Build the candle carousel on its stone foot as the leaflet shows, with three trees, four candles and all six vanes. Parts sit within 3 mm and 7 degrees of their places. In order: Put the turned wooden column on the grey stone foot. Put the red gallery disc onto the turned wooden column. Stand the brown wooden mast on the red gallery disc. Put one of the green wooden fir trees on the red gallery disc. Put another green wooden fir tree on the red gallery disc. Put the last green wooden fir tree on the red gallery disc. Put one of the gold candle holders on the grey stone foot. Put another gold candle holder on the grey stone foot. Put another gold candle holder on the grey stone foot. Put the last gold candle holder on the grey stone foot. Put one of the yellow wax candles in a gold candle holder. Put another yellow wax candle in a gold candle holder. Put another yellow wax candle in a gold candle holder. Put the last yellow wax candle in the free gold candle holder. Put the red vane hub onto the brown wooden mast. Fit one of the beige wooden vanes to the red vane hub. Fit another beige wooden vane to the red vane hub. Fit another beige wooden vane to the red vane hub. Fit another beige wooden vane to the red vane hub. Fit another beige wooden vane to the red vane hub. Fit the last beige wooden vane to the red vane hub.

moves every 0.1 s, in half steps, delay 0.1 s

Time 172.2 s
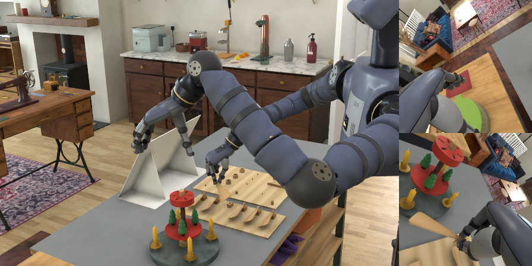C521 R507689634495600505407497463000t515537624i516553626m507544566r490542559l478541553e598630686 L477604502500600500594500465096t515512623i521394624m504394625r487393622l472396602e548602449

R468456435501440503500l500501498
R468456435501440504500m500501498
R470458436501440504500
R470460436499440504500
R468460435499442504500
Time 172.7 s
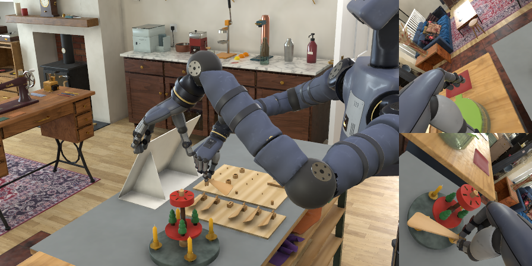C521 R499678617490599502440495420000t515538624i517553625m507545563r490543557l478542551e582631681 L477604502500600500594500465096t515512623i521394624m504394625r487393622l472396602e548602449

R468462437501442504500
R469466438501444504500
R470472436499452504500
R469478438499460504500
R474494448499472502500
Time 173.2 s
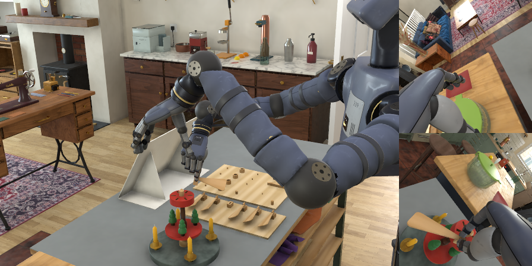C521 R490669600487599495483493402000t515538624i517553625m507545563r490543557l478542551e564633667 L477604502500600500594500465096t515512623i521394624m504394625r487393622l472396602e548602449

R481512459499486502500
R491520478t502509497i501491497m500500499r499501499l500500499
R496518492t502506498i500494498m500499500r499500500
R499510502500500500500t502504499i500495499m500499502r500499501l501499501
Rm500499503r500499503l501499503
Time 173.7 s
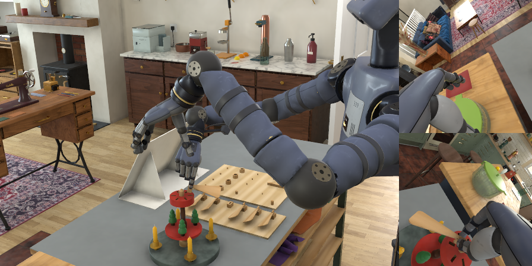C521 R487673594486599494489493401000t515538624i516554626m507544564r490542557l478541551e560635662 L477604502500600500594500465096t515512623i521394624m504394625r487393622l472396602e548602449

Rm500500503r500499503
Rt501505499m500500503
hold
R502500501500498500500
R502502501498494499500
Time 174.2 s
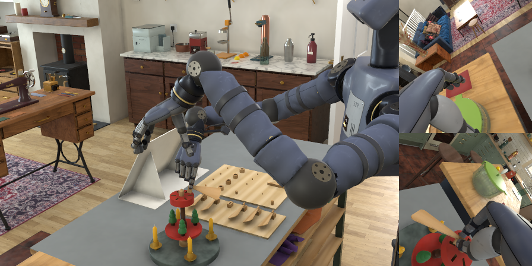C521 R487673594486599494490493401000t516537625i516553626m507544568r490542560l478541554e560635662 L477604502500600500594500465096t515512623i521394624m504394625r487393622l472396602e548602449

R500502500497492497500
R500502500497492497500
R500502500497492497500
R500502500497490497500
R499502502498490495500
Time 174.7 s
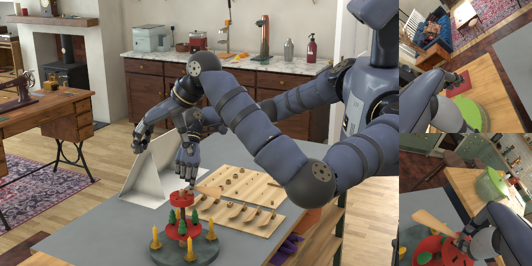C521 R488674594489599491497490401000t516537625i516553626m507544568r490542560l478541554e559635660 L477604502500600500594500465096t515512623i521394624m504394625r487393622l472396602e548602449

R500502500498490495500
R500502500499492497500
hold
R500500500500498500500
hold
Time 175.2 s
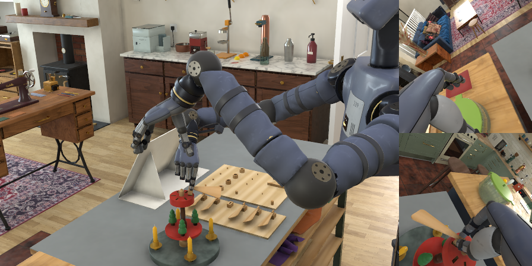C521 R487674594493599489503489401000t516537625i516553626m507544568r490542560l478541554e557635658 L477604502500600500594500465096t515512623i521394624m504394625r487393622l472396602e548602449

hold
R499500502503502499500
R499502502504502499500
R500504500
R503504499
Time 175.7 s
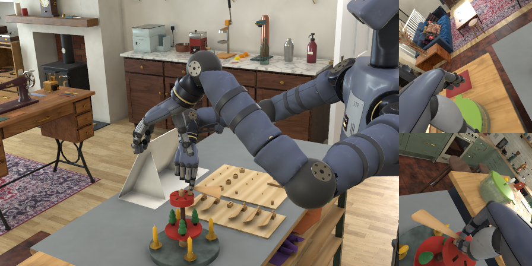C521 R487674595493599491503491400000t516537625i516553626m507544568r490542560l478541554e556635658 L477604502500600500594500465096t515512623i521394624m504394625r487393622l472396602e548602449

R504504499
R504504501t500505498r500500501l500499501
R502504501501500498500
R498506499499500496500
R494508500500500489500
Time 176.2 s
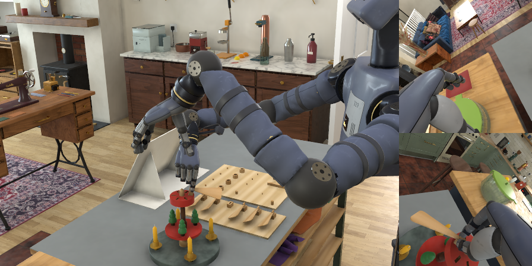C521 R488676594494599491503491400000t515537624i516553626m507544568r490542561l478540555e556635657 L477604502500600500594500465096t515512623i521394624m504394625r487393622l472396602e548602449

R489512500500500483500
R490514498499500480500
R492516499500500483500
hold
hold
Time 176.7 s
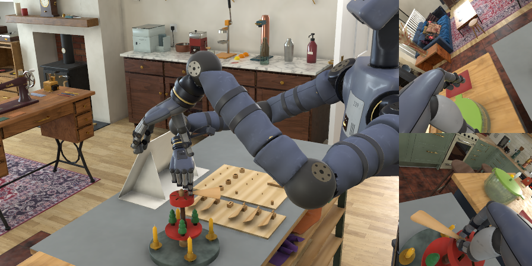C521 R486679594508599490501490401000t515537624i516553626m507544568r490542561l478540555e552634652 L477604502500600500594500465096t515512623i521394624m504394625r487393622l472396602e548602449

hold
R501500503500500500500
Rt500504499i501496498
R500500500t500501500i500499500
Rt500499500i500501500
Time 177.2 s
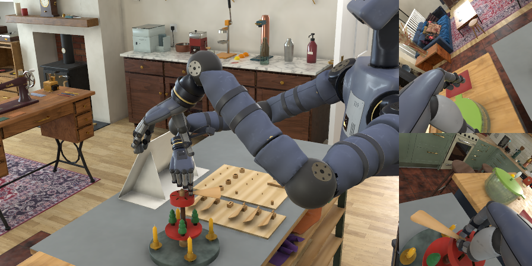C521 R486679595508599490501490401000t515537624i516554626m507544568r490542561l478540555e552634651 L477604502500600500594500465096t515512623i521394624m504394625r487393622l472396602e548602449

R500498500t500498500i500502500
Rt500496500i499503500
Rt500496500i499507501
Rt500493500i498517501m500500503r500500502l500500502
Rt500501500i499506500m500500505r500498503l501499502
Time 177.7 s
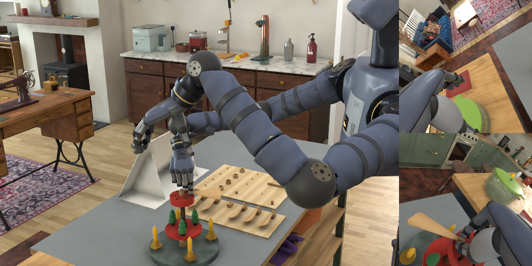C521 R486679595508599490501490400006t515531624i516559627m507544568r490541561l478540555e552634651 L477604502500600500594500465096t515512623i521394624m504394625r487393622l472396602e548602449

R500492500t500494500i499509498r500498503l501499503
R500480500t500494500i500506499r500499503
R504460501t500495500i500507499m500500502l500500502
R509446505500498500500e497476520
R529452525500490500500r500500501
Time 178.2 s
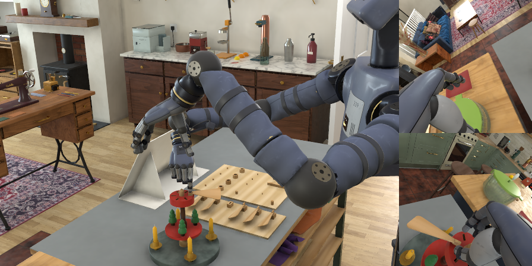C521 R487671595508599490502490400016t515525624i515568625m507544574r490540565l478539559e551631654 L477604502500600500594500465096t515512623i521394624m504394625r487393622l472396602e548602449

R555470548502482501500
R573500563502474501500l501500501
R579524569503466503500
R578542567503464503500
R575550563501464503500
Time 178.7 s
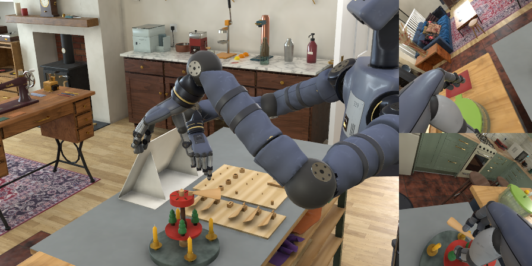C521 R503671609507600494523493403016t515525624i515569625m507544574r490540566l479539560e560631665 L477604502500600500594500465096t515512623i521394624m504394625r487393622l472396602e548602449

R573554563502462501500
R573556563504462501500
R572558560503464503500
R572560560501464503500
R570562560501464504500
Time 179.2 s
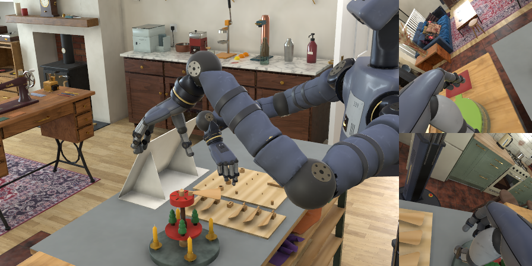C521 R524687627505600498557496418016t515525624i515569625m507544574r490540566l479539560e575633676 L477604502500600500594500465096t515512623i521394624m504394625r487393622l472396602e548602449

R570562560501464504500
R568564559501464504500e538492524
R564568557501464503500e535492521
R558568551501468503500
R552566544501474503500
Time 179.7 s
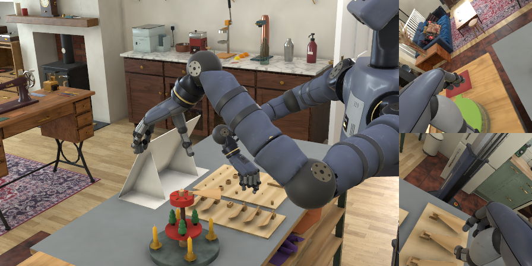C521 R541705642501600500580499440016t515525624i515569625m507544574r490540566l479539560e586632682 L477604502500600500594500465096t515512623i521394624m504394625r487393622l472396602e548602449

R539558533501482503500
R526550522499490502500
R515538512
R505526504
R500512500
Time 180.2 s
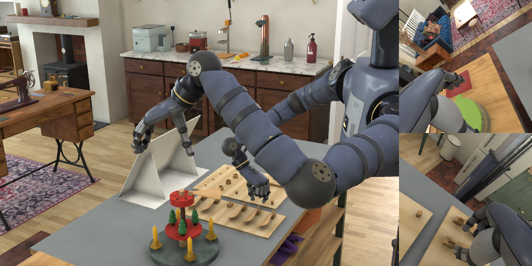C521 R548717647500600500585500448016t515525624i515569625m507544574r490540566l479539560e589633682 L477604502500600500594500465096t515512623i521394624m504394625r487393622l472396602e547602449

hold
hold
R501506498t500503500i499499500
R501514498502500501500t500505500i500496500
R503524499t500505500
R500528500t500505500i500496500
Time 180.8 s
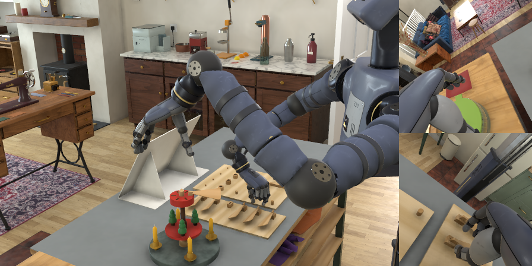C521 R548720647500600500585500448012t515529624i515567625m507544574r490540566l479539560e589636681 L477604502500600500594500465096t515512623i521394624m504394625r487393622l472396602e547602449

R500524500t500504500i500496500
R500516500t500504500i500496500
Rt500504500i500496500
Rt500504500i500496500
Rt500505500i501496500
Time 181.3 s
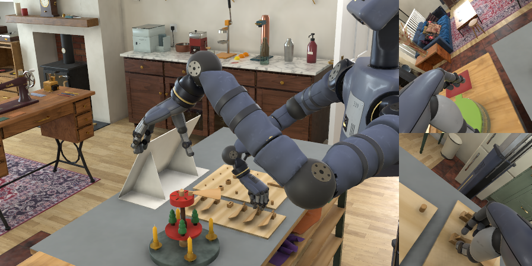C521 R548724647500600500585500448003t515535624i515561625m507544574r490540566l479539560e588638679 L477604502500600500594500465096t515512623i521394624m504394625r487393622l472396602e547602449

Rt500505500i501495500
Rt500505500i501496500
Rt500500499i500496500
Rt500503499i500498499
Rt501508498i501494498m500500499r500501499l500501499
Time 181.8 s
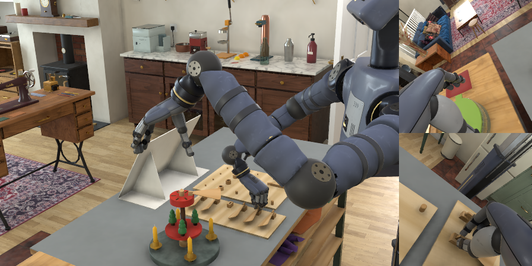C521 R548724647500600500585500448000t515539625i516556626m507544574r490540566l479539560e588638679 L477604502500600500594500465096t515512623i521394624m504394625r487393622l472396602e548602449

Rt501512497i501492497m500500497r500500497l500500497
R500490500t501510497l501500497
R501480498m500500497r500500497l501500497
R501468498m500500497r500500497l501501497
R498458499500502500500m500500497r500500497
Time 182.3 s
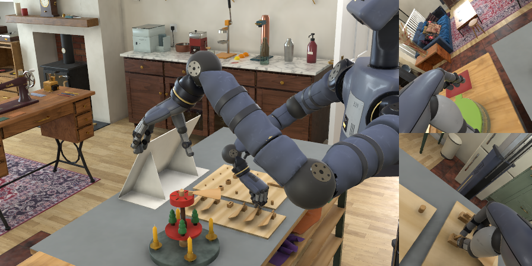C521 R548722647500600500585500448000t515540625i516556625m507544571r490540563l479539556e588637680 L477604502500600500594500465096t515512623i521394624m504394625r487393622l472396602e547602449

R489442494501510498500m500500497r500500497l500500498
R478430485501520498500m500500497r500501497l500500498
R464426476501536498500
R453430472501548496500m500500497r500501498l500501498
R448440468501556496500
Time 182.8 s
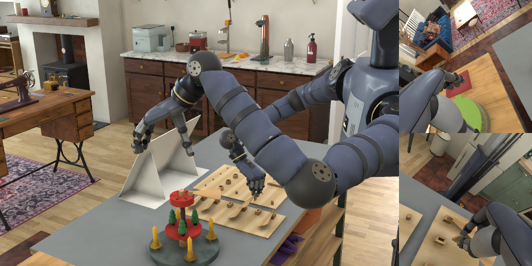C521 R543706644501600501576500435000t515540625i516556625m507544566r490541558l479540553e589631683 L477604502500600500594500465096t515512623i521394624m504394625r487393622l472396602e547602449

R445446465499558496500t500509497m500500497r500501498l500501499e489490500
R443450464499558496500e487488500
R441454464499558497500
R440458461499558497500m500501499r499502499l500501499
R440458461499558497500
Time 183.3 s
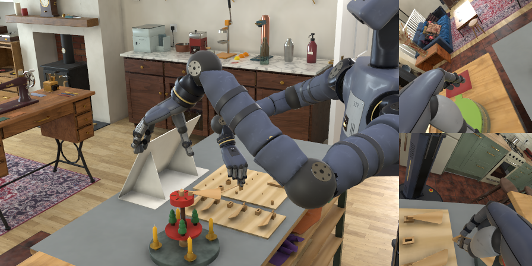C521 R529692635505600500534498406000t515540624i516556625m507544563r490542556l478541551e586629683 L477604502500600500594500465096t515512623i521394624m504394625r487393622l472396602e548602449

R437458462499558497500
R437462462499558497500
R436464460499558497500
R438464460499558497500
R436464460499558497500
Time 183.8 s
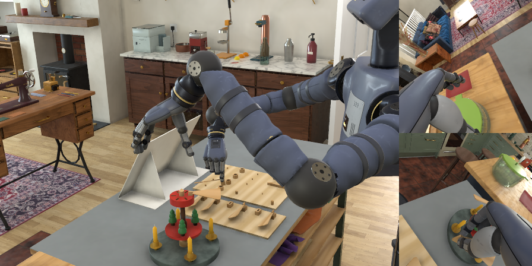C521 R512682625507600496481498402000t514540624i516556625m507545562r490543556l478542550e582629681 L477604502500600500594500465096t515512623i521394624m504394625r487393622l472396602e548602449

R436466460496558499500
R436468460496558499500
R436470460496558499500
R436472460498558499500
R439476458497554501500
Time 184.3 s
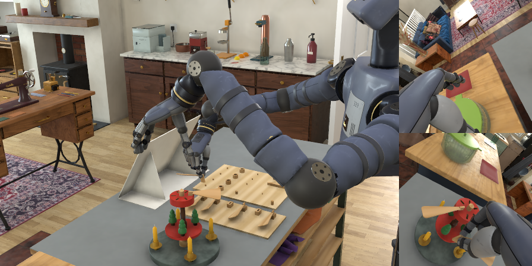C521 R493672613506599489430496429000t514540624i516556625m507545562r490543556l478542550e573630676 L477604502500600500594500465096t515512623i521394624m504394625r487393622l472396602e548602449

R439482458497546501500
R438490460498538499500e453506459
R448504466500526500500
R464518476500514500500
R481524489
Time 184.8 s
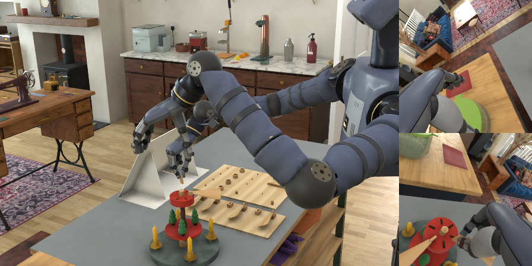C521 R478669604502599486410496456000t514540624i516556625m507545562r490543556l478542550e563632668 L477604502500600500594500465096t515512623i521394624m504394625r487393622l472396602e548602449

R494518498
R502510501
Rt502508497
hold
hold
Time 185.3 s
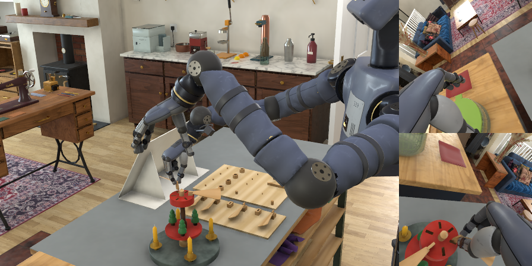C521 R476673602502599486409495458000t515540624i516556625m507545562r490543556l478542550e562634665 L477604502500600500594500465096t515512623i521394624m504394625r487393622l472396602e548602449

R502506501501500504500
R504508499502500507500
R504508499
R500506500
R500506500
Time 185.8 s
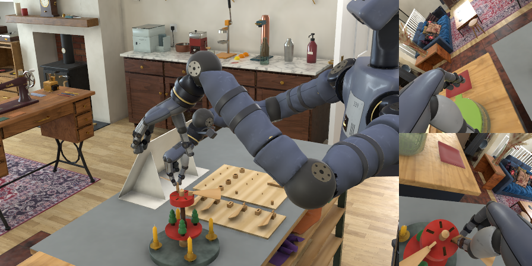C521 R476674602499599487410493458000t515540624i516556625m507545562r490543556l478542550e563635665 L477604502500600500594500465096t515512623i521394624m504394625r487393622l472396602e548602449

R500506500
R499504502
R499504504
R499504502
R501506498503500503500
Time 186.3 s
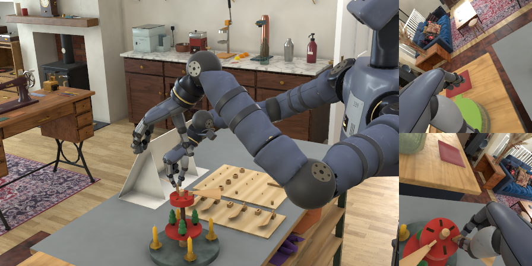C521 R476676603499599487410493458000t515540624i516556625m507545562r490543556l478542550e563635665 L477604502500600500594500465096t515512623i521394624m504394625r487393622l472396602e548602449

R505508493511500506500
R505512491516500510500
R505514491516500510500
R505514493514500507500
R501510496509500505500
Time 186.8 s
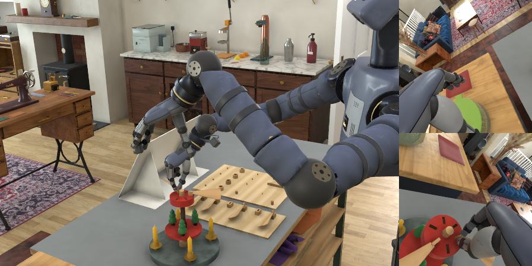C521 R476679601492600497410492457000t515540624i516556625m507545562r490543556l478542550e564637664 L477604502500600500594500465096t515512623i521394624m504394625r487393622l472396602e548602449

R500504500
hold
hold
R500500500t501507498
Rt501503499i501496499
Rt500499500i500501500
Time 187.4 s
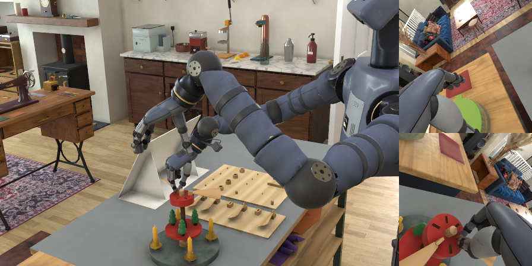C521 R476679601491600500410491457000t515540624i516556625m507545562r490543556l478542550e564637664 L477604502500600500594500465096t515512623i521394624m504394625r487393622l472396602e548602449

Rt500498500i500502500
Rt500497500i499503500
Rt500496500i499504500
R500498500i499502500m500500502r500499502l500499501
R500490500t500487500i499509500m500499505r500498504l500498504
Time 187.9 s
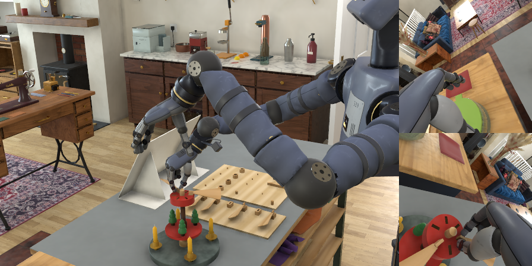C521 R476679601491600499410492457002t515536624i516560626m507545563r490543556l478542551e564637664 L477604502500600500594500465096t515512623i521394624m504394625r487393622l472396602e548602449

R502480501t501486500i500509500m500498507r500499503l501497504
R506466506500498500500t501491500i500507500m500499504r500499506l501499505
R516456514500496500500t500498500m499498504l501500503
R534472534501482498500m499499504r500500503l500500502
R555500552501464498500r500500502l500500502
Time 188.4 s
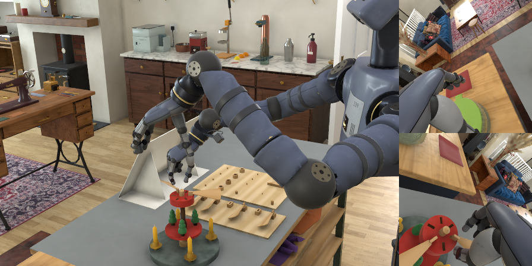C521 R479672603491600499412491454016t515524624i515569626m506543570r490541563l479539557e564634666 L477604501500600500594500465096t515512623i521394624m504394625r487393622l472396602e548602449

R562518559501450498500r500499503
R558526557499442497500m500501502r500500502l501500502
R553532553499440496500r500500501
R550534550501440496500
R551534548501438498500
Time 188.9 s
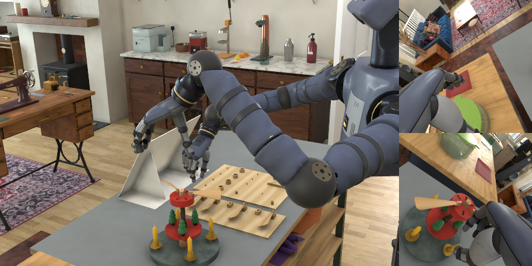C521 R495678619494600497447494415016t515525624i515569626m506543574r490541566l479539559e577627680 L477604502500600500594500465096t515512623i521394624m504394625r487393622l472396602e548602449

R551536548501438498500
R552538549501440496500
R552538549501440496500
R551538548503440499500
R549540546503440499500
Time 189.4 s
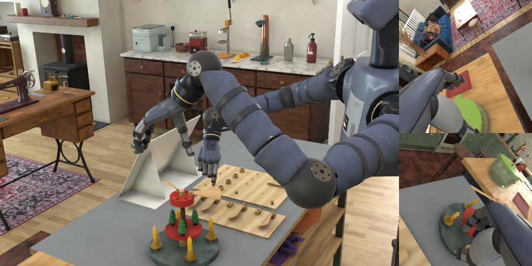C521 R509688631498600496499496400016t515525624i515569626m506543574r490541566l479539559e580628681 L477604502500600500594500465096t515512623i521394624m504394625r487393622l472396602e548602449

R549540546503440497500
R549540546503440497500
R549542546504440499500
R549544546504440499500e493502495
R547546545504440499500e491500495
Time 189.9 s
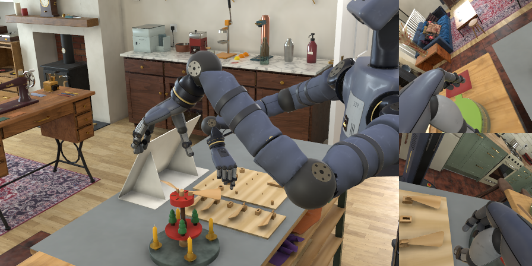C521 R523699644500600498552498414016t515525624i515569626m506543574r490541566l479539559e579630680 L477604502500600500594500465096t515512623i521394624m504394625r487393622l472396602e548602449

R544544542504442499500
R542546537502448501500
R538550535502456501500
R532550529502468501500
R524546522502480501500
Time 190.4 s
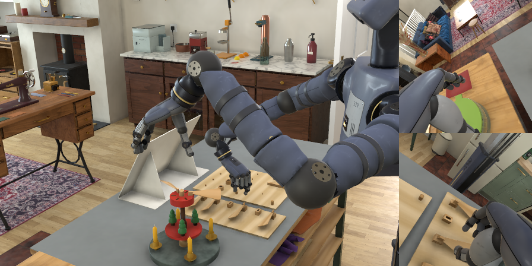C521 R532710653500600499582500443016t515525624i515569626m506543574r490541566l479539559e579631679 L477604502500600500594500465096t515512623i521394624m504394625r487393622l472396602e548602449

R514536514
R506526506
R502512501
R501504498500498500500
hold
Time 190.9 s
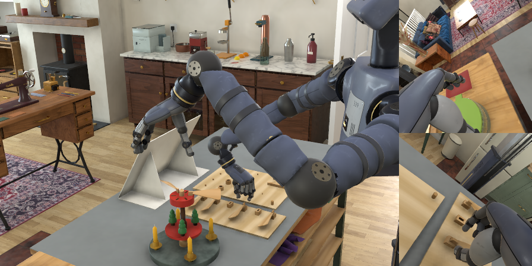C521 R535718655500600500585500448016t515525624i515569626m506543574r490541566l479539559e579634677 L477604502500600500594500465096t515512623i521394624m504394625r487393622l472396602e548602449

hold
R500506500t500503500i500497500
R500514500501502498500t500505500i500494500
R501524498t500505500
R501528498t500504500i500494500
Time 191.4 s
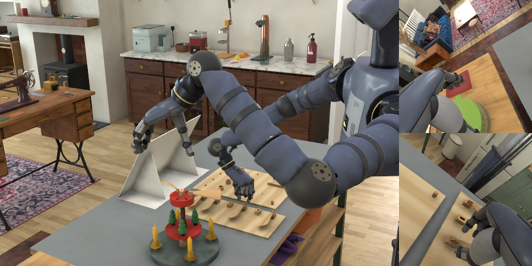C521 R535720655501600500585499448011t515528624i516565626m506543574r490541566l479539559e579635676 L477604502500600500594500465096t515512623i521394624m504394625r487393622l472396602e548602449

R502524501t500504500i500494500
R502516501t500504500i500494500
Rt500504500i501494500
Rt500504500i501494500
Rt500504500i501494499
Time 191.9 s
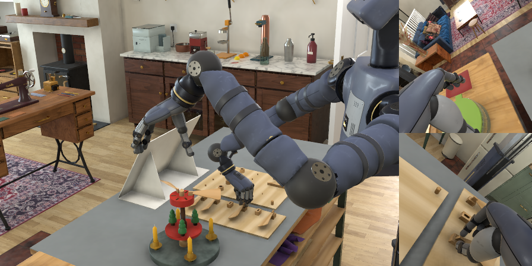C521 R535724655501600500585499448001t515534624i516556626m506543574r490541566l479539559e578638674 L477604502500600500594500465096t515512623i521394624m504394625r487393622l472396602e548602449

Rt500505500
Rt500501499
Rt500505498i501494498m500500499r500500499l500500499
R500500500t500508497i501490497m500500497r500500497l500500497
Rl501500497
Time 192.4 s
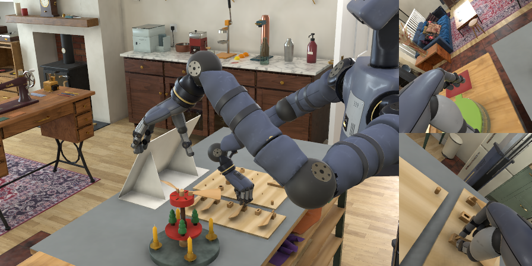C521 R535724655501600500585499448000t515536624i517553626m506543573r490541565l479539559e578638674 L477604502500600500594500465096t515512623i521394624m504394625r487393622l472396602e548602449

R500498500m500500497r500500497
R500490500m500500497r500500497l501501498
R498478499m500500497l500500498
R498466499t501509497m500500497r500500497l500500498
R498456499m500500497l500500498
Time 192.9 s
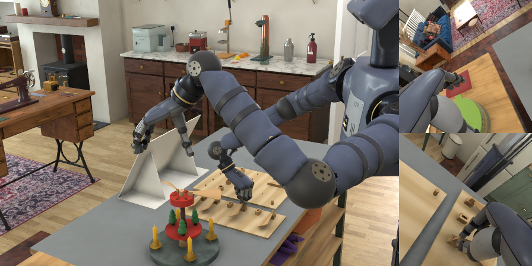C521 R535720655501600500585500448000t515537624i516552626m506544568r490541560l479540554e579636676 L477604502500600500594500465096t515512623i521394624m504394625r487393622l472396602e548602449

R491440490500504500500m500500497r500501497l500501498
R480424480500510500500
R466416466503520499500t501508498m500501497r500501498l500501498e486472510
R456414458503526497500
R446418449502530494500
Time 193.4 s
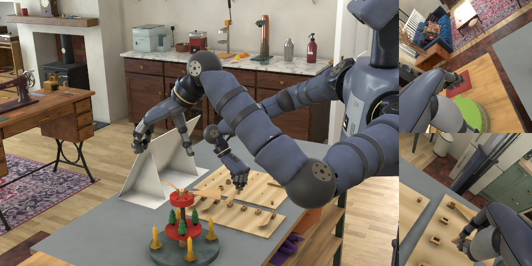C521 R530703650501600502579500439000t515537624i516552626m506544564r490542557l478541551e579630679 L477604502500600500594500465096t515512623i521394624m504394625r487393622l472396602e548602449

R441424445500534494500r500501499l500501500
R438428441501534496500
R438432441501534496500
R437434439501534496500
R435436438501534496500
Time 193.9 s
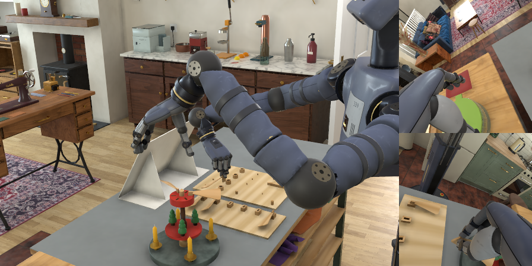C521 R512681633506600502555498416000t515537624i516552626m506545563r490542556l478542551e566628673 L477604502500600500594500465096t515512623i521394624m504394625r487393622l472396602e548602449

R433438437499534496500
R433440437499534496500
R432442435501534496500e452478461
R432446435501534498500
R431450432499534497500
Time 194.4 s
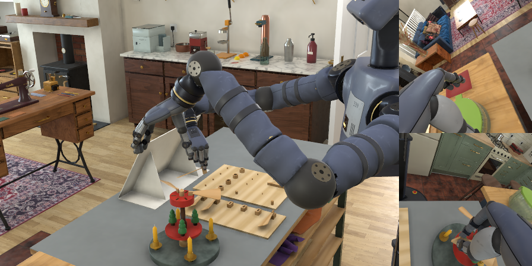C521 R496667618511599500529497404000t515537624i516552626m506545563r490542556l478542551e556624664 L477604502500600500594500465096t515512623i521394624m504394625r487393622l472396602e548602449

R427458431499534497500
R424470428499534496500
R426488428499532497500
R437520439499526497500
R453548455500520500500
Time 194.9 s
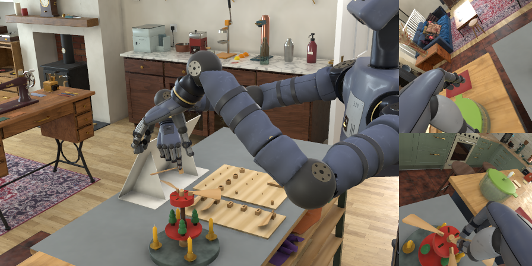C521 R475660598514599495497495400000t515537624i516552626m506545563r490542556l478542551e541619645 L477604501500600500594500465096t515512623i521394624m504394625r487393622l472396602e548602449

R473560475500512500500t502508497r499501499
R488558491499506502500
R497544501
R501526503
R500510500
